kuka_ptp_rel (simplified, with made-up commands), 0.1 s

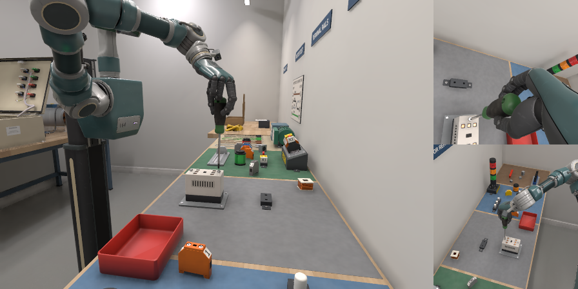R joints 136 39 -116 113 87 -84 89, 515 -121 268, -2 -3 -100, 93 -37 0, 24, tips 15 26 124, 24 66 125, 6 65 125, -11 43 56, -22 42 50. Torso joints 598. Base. Camera 713 -770 302, -30 94 -19, 95 30 0

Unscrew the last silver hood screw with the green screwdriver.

PTP_REL {A1 0.01, A2 0.05, A3 0.01, A4 -0.01, A5 0.00, A6 -0.01, A7 -0.05}
GRIP(9.4)
